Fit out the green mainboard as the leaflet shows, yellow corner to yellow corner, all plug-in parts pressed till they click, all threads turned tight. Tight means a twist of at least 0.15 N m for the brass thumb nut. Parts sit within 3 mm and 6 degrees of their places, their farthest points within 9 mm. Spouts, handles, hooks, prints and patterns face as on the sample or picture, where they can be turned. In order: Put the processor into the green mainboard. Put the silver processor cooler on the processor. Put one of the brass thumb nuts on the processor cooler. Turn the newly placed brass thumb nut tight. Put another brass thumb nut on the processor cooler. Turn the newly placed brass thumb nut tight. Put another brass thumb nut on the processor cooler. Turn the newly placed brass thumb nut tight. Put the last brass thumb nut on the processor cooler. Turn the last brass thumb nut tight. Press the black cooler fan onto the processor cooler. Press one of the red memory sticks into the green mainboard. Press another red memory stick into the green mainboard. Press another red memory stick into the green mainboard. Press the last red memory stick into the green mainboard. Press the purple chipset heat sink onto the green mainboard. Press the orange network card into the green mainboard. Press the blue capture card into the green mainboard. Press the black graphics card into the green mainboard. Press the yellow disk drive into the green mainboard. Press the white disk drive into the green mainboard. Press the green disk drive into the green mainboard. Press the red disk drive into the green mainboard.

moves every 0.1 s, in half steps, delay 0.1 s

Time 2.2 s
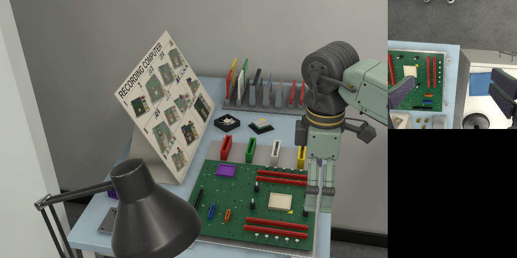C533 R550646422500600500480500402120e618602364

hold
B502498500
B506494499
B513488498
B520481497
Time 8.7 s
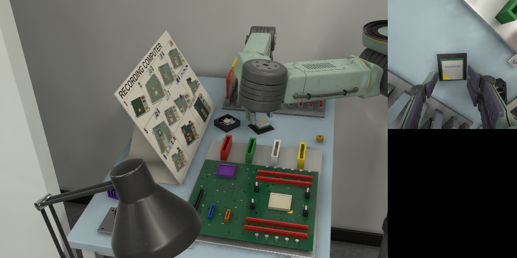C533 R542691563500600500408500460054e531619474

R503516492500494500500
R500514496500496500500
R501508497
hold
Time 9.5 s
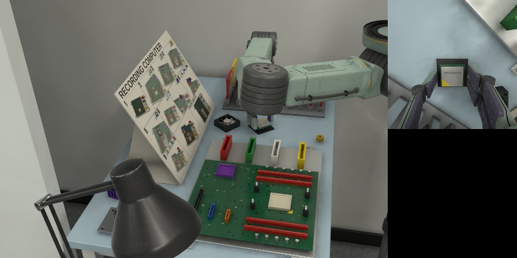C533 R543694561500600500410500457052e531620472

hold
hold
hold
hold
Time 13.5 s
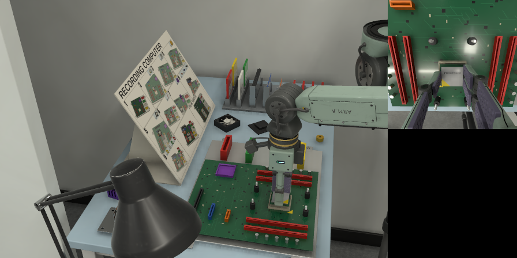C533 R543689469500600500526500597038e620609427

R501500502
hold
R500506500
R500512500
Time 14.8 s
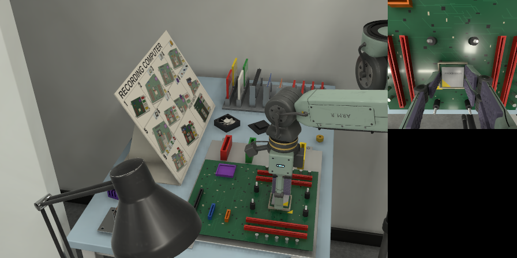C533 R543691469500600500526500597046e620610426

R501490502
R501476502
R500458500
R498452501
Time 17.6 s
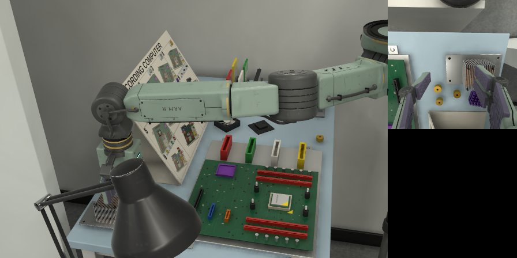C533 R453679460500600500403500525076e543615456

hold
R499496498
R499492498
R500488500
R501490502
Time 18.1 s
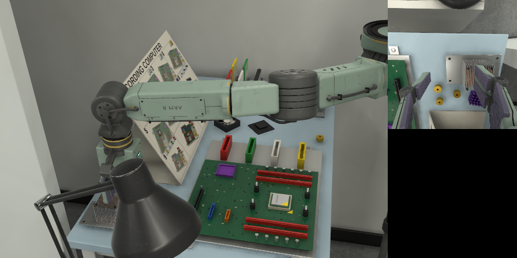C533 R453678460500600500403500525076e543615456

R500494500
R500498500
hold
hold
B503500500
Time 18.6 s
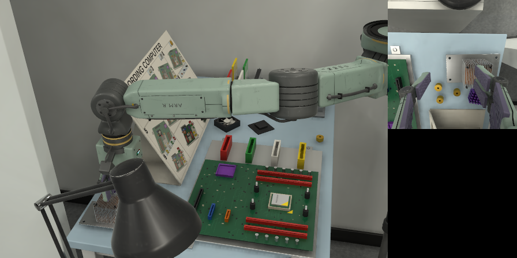C533 R453677460500600500403500525076e543614456

B510500500
B516499500
B513499500
hold
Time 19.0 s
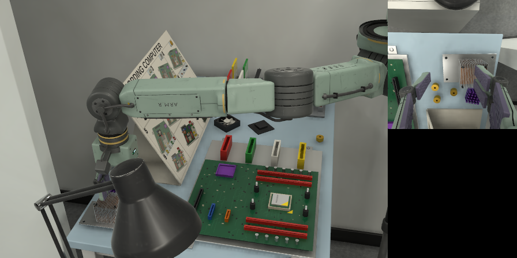C533 R450677461500600500403500525076e540614457

hold
hold
hold
hold
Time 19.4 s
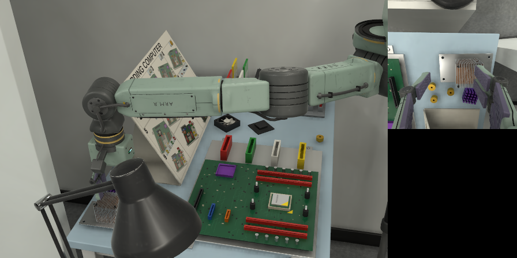C533 R448677462500600500403500525076e539614457

hold
hold
hold
R491496505
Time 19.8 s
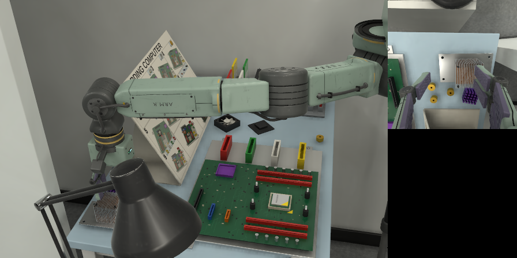C533 R448677462500600500403500525076e539614457

R481494511
R467500521500498500500
R461510527499496498500
R470516522
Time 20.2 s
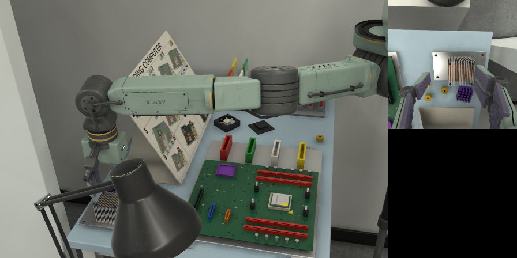C533 R443677465500600500403500524076e535615462

R485518510
hold
hold
hold
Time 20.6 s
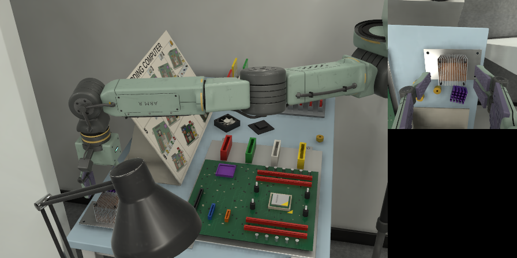C533 R440679467501600500403501523076e530618468

R500510500
R500520500
R500530500
R500532500
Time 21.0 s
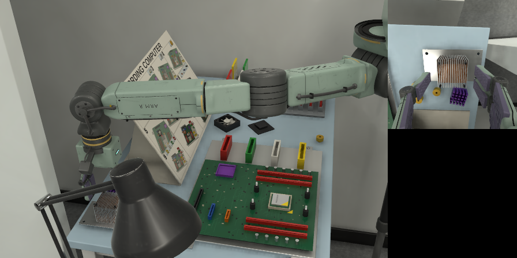C533 R440682467500600500403501523076e530619467

R500530500
R500522500
R500512500
hold
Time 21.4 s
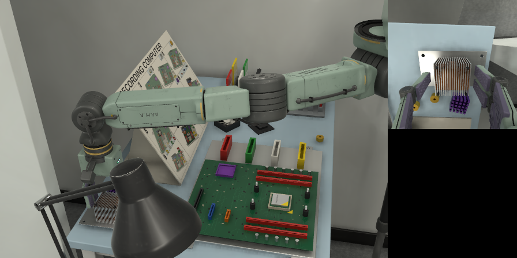C533 R440687467501600500403501523077e530622466

hold
R501500502500500500474
hold
R500500500
hold
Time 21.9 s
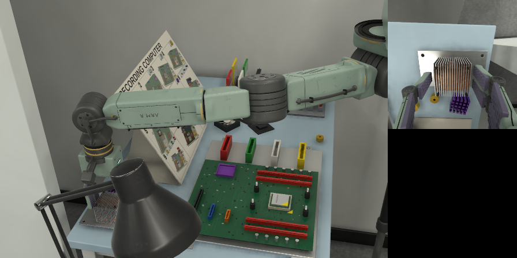C533 R440688467501600500403501523069e530622466

hold
hold
hold
R500500500500500500492
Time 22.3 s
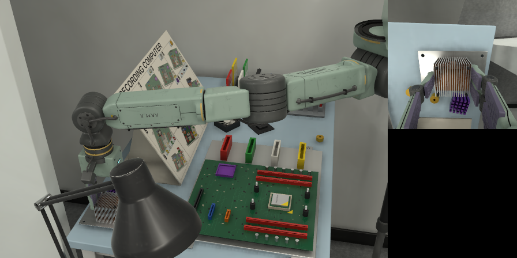C533 R440688467501600500403501523058e530622466

hold
hold
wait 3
Re502518495
Re503530492
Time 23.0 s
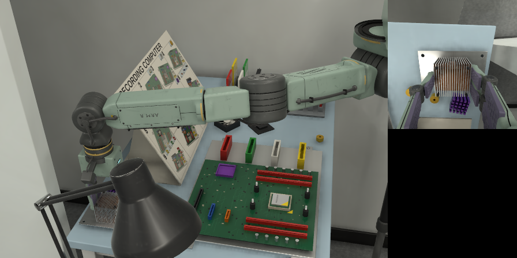C533 R440688467501600500403501523057e530622466

Re503534490
Re502536495
Re500542494
R501494497e501526497
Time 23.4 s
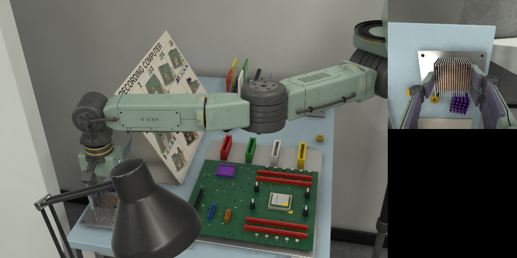C533 R440688467501600500403501523057e530629465

R501482497
R515466499
R539450500
R566446501501500502500
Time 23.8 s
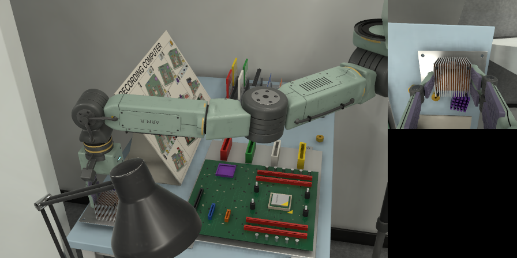C533 R441685467501600500403501523057e531631464

R588452501
R601466502
R606474503501502497500
R608480502
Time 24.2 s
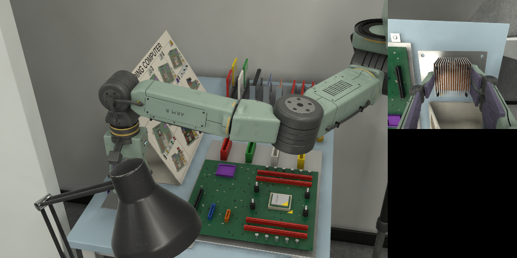C533 R459676467499600499403499523057e546628447

R610484501
R610488503
R608490502
R610492503
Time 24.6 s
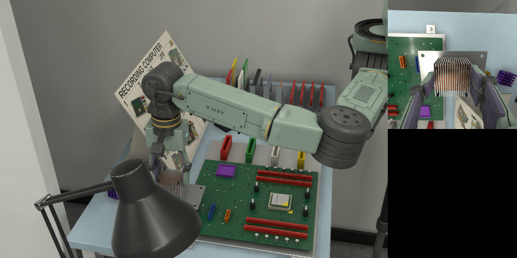C533 R481672468499600499403499524057e564628434

R610492503e584510468
R608494502501502497500e588516471
R608498502
R610498503
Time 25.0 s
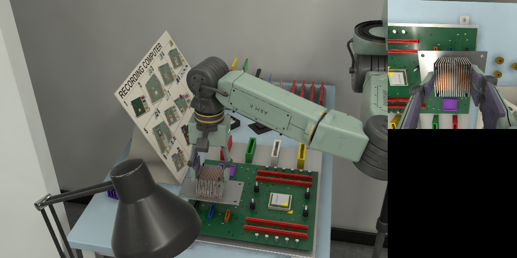C533 R504671468499600499403499524057e583630427

R612500503
R606500503
R601504502501502497500
R586504502
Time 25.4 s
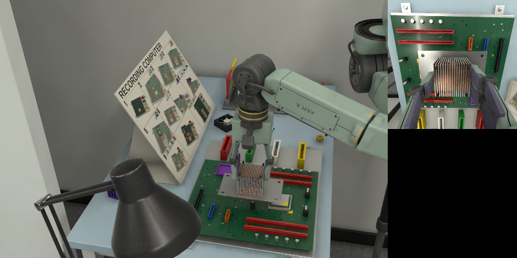C533 R528671468499600499403500525057e604632424

R565506501
R539510502e544492505
R516516503e527480503
R504514500e513484501
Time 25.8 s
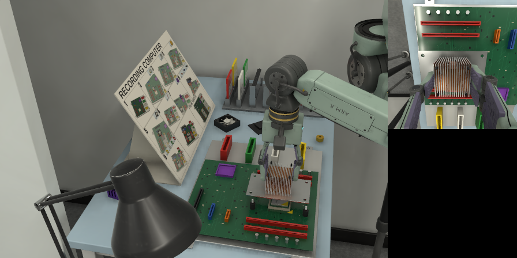C533 R542673469500600499403500525057e618633425

Re503494501
hold
hold
R501506502
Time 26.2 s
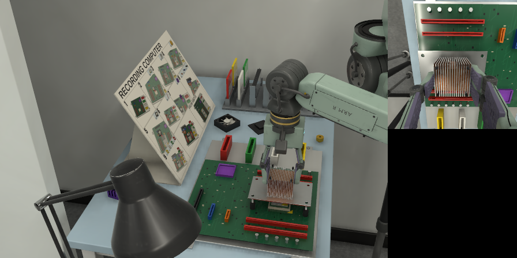C533 R543675469500600500403500525057e620631425

R501514502
R501520502
R500520500
R500518500
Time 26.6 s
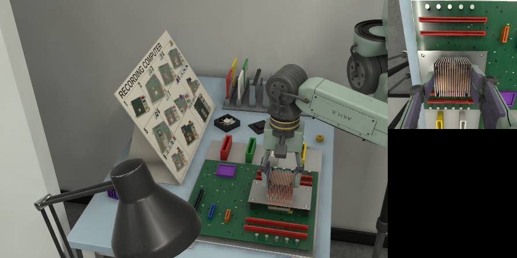C533 R543679469500600500403501525057e620633425

R500512500
R500506500
hold
hold
R501506502500500500510
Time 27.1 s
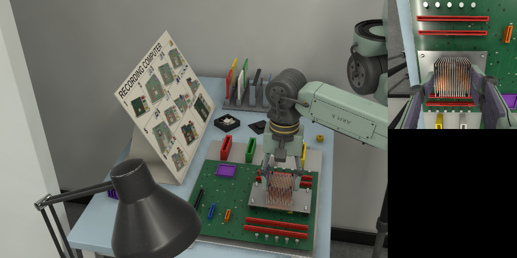C533 R543680469501600500403501525058e620634425

hold
R500504500
hold
R500492500
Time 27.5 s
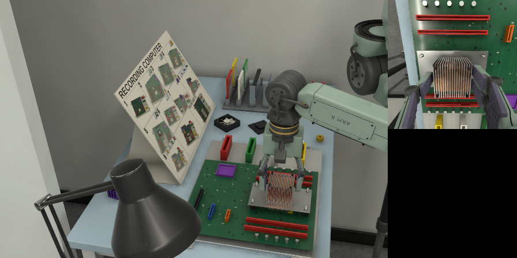C533 R543681469501600500403501526068e620634425

R500480500
R502466499e504468500
R500456500e503456501
R490458502e492452501
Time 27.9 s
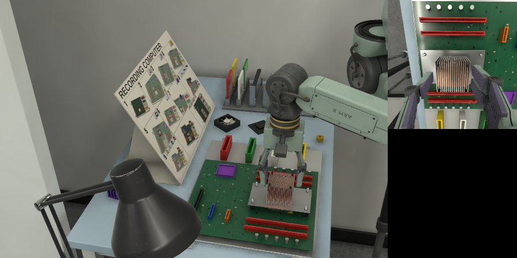C533 R543676469500600500403500525068e620631425

R470472505500502500500e474454499
R445484508500506500472e443472496
R419484511500508500500e411478497
R401486516500508500500e396480501
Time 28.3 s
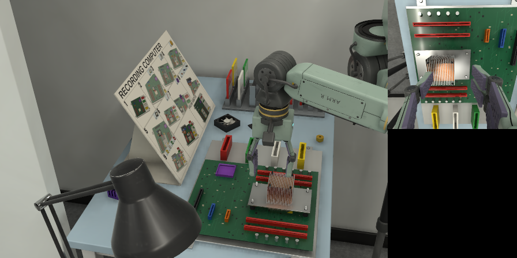C533 R534670470500600500404501528067e614622425

R393488517500508500500e390486507
R389490518501510502500
R391494517501510502500
R390496516499508503500
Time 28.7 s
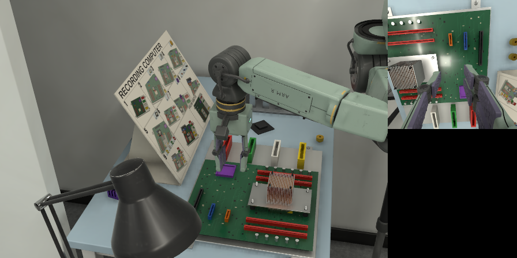C533 R511668474501600500406501535040e590619427

R390500516499508503500
R389504516499510503500
R389510516501510502500
R393516517501510502500
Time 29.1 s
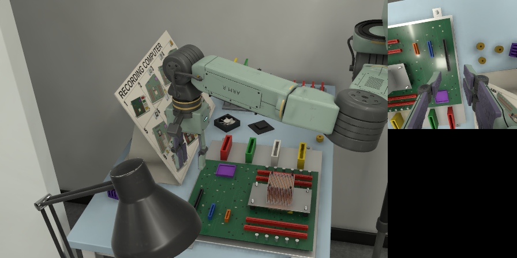C533 R488668477501600500409501541040e569618434

R390526516499510503500
R397538515499508503500
R405552514499508503500
R421568511499506503500
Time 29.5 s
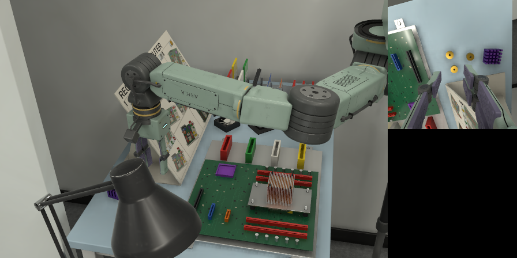C533 R465674481501600500412501547040e550620445

R445582506499504503500
R471574502
R489554500501502502500e496538501
R497530499e501524497
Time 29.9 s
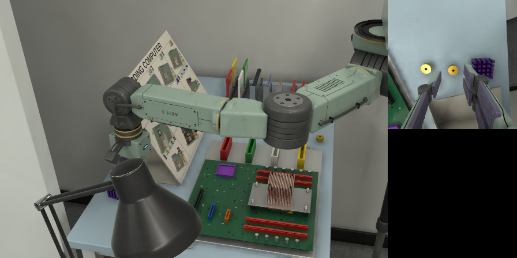C533 R455688482501600500413501549040e540628453

R500514500
hold
hold
hold
R502510499
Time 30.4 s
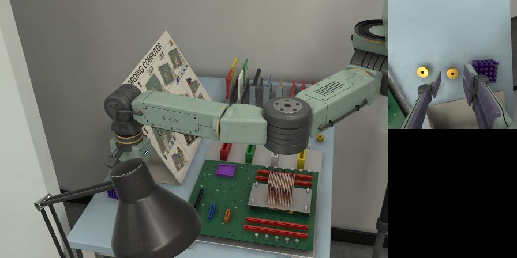C533 R455692483500600500413500550040e540631452

R502520499
R500526500
R500522500
R500514500
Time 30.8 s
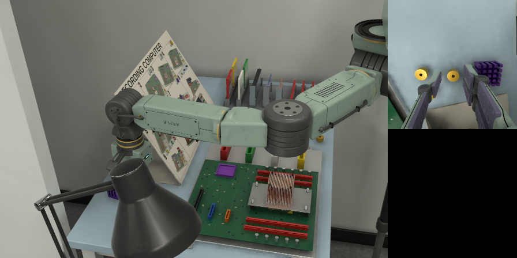C533 R455695482500600500413500550040e540632452

hold
hold
R500500500500500500473
hold
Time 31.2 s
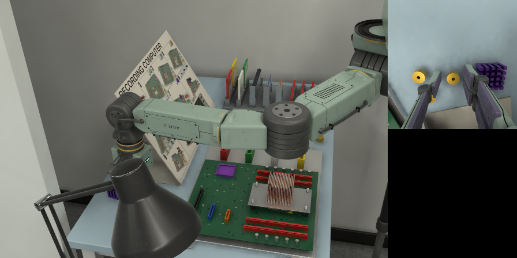C533 R455697482500600500413500550040e540633452

hold
hold
hold
hold
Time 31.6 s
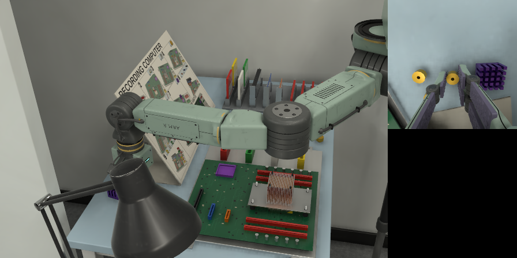C533 R455697482500600500413500550020e540633452

hold
hold
R500500500500500500504
hold
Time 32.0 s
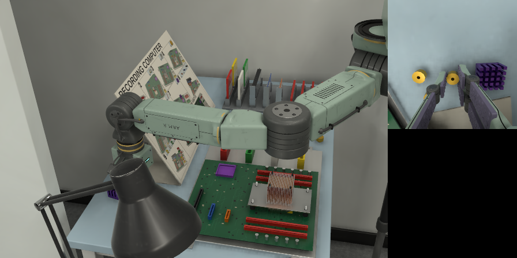C533 R455697482500600500413500550019e540633452

hold
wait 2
R500486500
R500468500
R504440500500498500500
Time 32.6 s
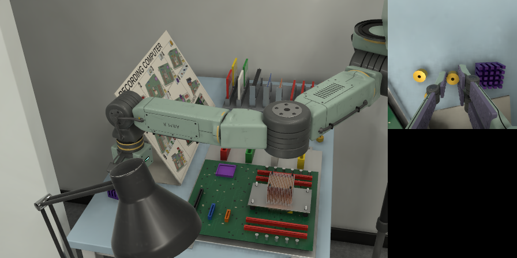C533 R455696482500600500413500550019e541633452

R511418500500496500500
R530406499500488500500
R552408497500480500500
R574426498500472500500
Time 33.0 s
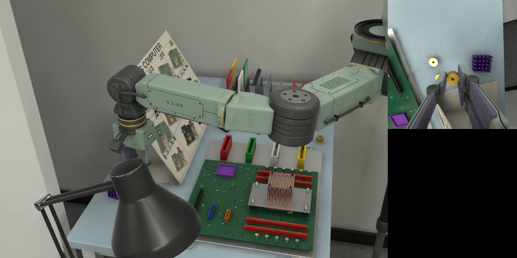C533 R460678483499600500410500544019e543625450

R588450497499468498500
R595472496501466497500
R597488498501464497500
R599500497501462497500e572498458
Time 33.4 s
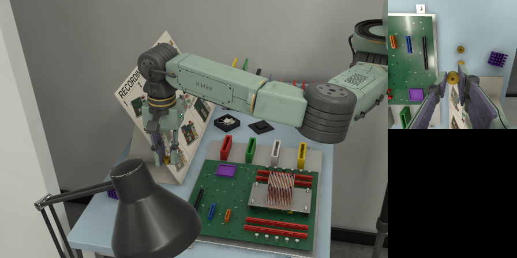C533 R478668482499600499402499522019e556617441

R600508499501462497500e573502462
R600514499501462497500e575502465
R597520498501464497500e576502469
R597526498502464499500e579506472
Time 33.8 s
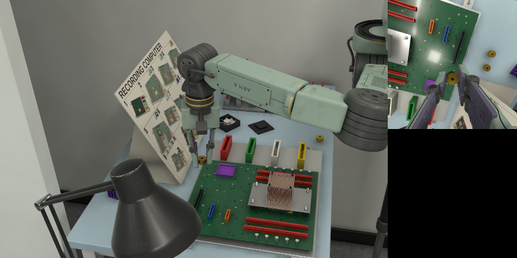C533 R500670481499600499400499495019e573617432

R597530498502464499500e583508475
R596532498501464497500e580508480
R594536499501464497500e580508485
R575532500502470499500e567512490
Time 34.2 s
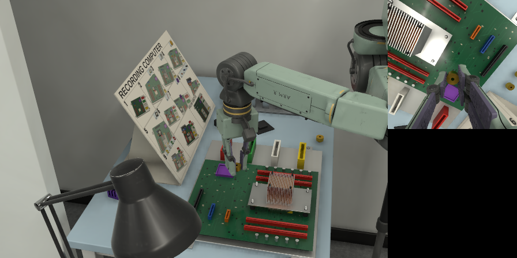C533 R520676481500600499405499469019e590618427

R557530498502478499500
R530526499501490497500
R511524500499496498500
R500514500
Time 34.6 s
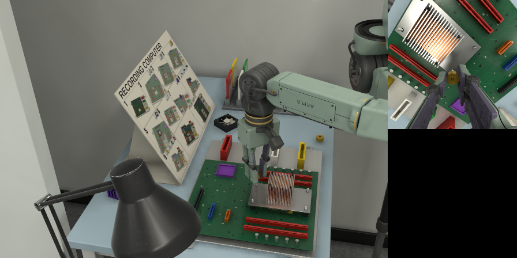C533 R530682481500600500410500456019e602620425

hold
hold
hold
R500506500
R500514500
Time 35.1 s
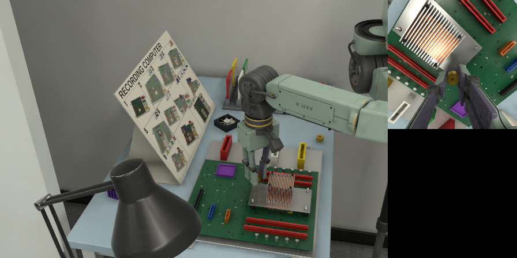C533 R530683481500600500410500456019e601621425

R500516500
R500514500500504500500
R500508500500524500500
R499502498500550500500
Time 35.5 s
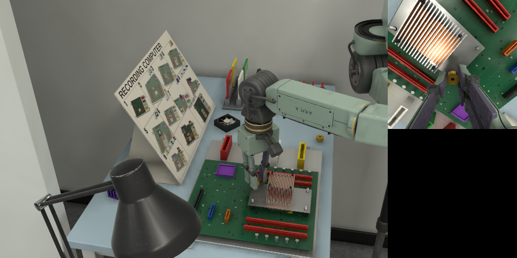C533 R530687481501600500409500459019e601622425

R499500498500580500500
R499500498500606500500e499522498
R497500499500614500500
R497500499500618500500
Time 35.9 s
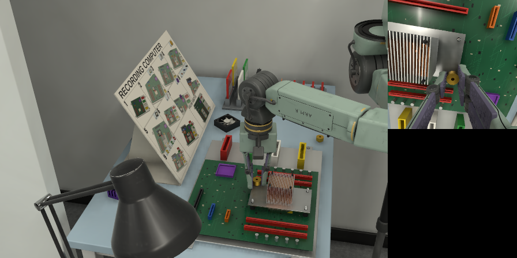C533 R530687481500600500402500522019e601625425

R497500499500618500500
R497500499500620500500
R498500501500620500500
R498500501498620501500e496518500
